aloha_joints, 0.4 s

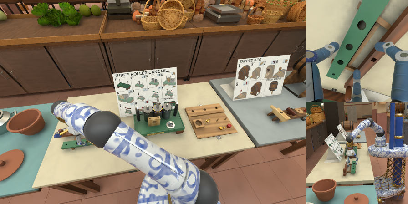R joints -63 54 -12 64 10 63 47, 386 501 60, 2 -1 -100, 100 8 1, 84, tips 0 -50 147, 43 25 146, -43 25 147. Torso joints 459. Base. Head -5 48. Camera 19 144 722, 67 -6 -74, -9 -100 0
[-1.106, 0.946, -0.205, 1.115, 0.169, 1.092, 0.826, 0.59, 0.000, -0.050, 0.147, 0.043, 0.025, 0.146, -0.043, 0.025, 0.147, 0.459, 0.000, 0.000, 0.000, -0.089, 0.837]

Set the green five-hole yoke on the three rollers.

[-1.103, 0.987, -0.197, 1.133, 0.173, 1.033, 0.823, 0.50, 0.000, -0.044, 0.147, 0.037, 0.021, 0.146, -0.037, 0.021, 0.147, 0.459, 0.000, 0.000, 0.000, -0.089, 0.837]
